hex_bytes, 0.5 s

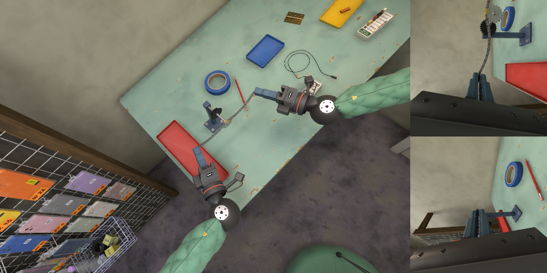R 30 708 420, -89 8 45, 17 97 16, 5. L -174 707 228, -40 9 91, -17 97 -17, 5. Camera 905, -19 91 36, 98 21 0

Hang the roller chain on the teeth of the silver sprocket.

607AFE8BD83C802880FF99FFAF38BD8327F4794FFA
